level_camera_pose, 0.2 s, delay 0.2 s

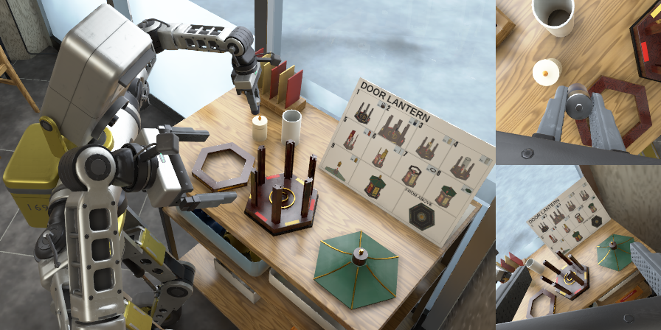R -63 585 532, 75 48 45, 39 24 -89, 110. L 9 943 1104, 20 98 -4, -23 1 -97, 25. Base. Camera 1133, -1 74 67, 100 1 0
R484646383575548545539524411110 L502736526520598496477501403025 B500500500

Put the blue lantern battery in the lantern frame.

L509727504520598495477500403014
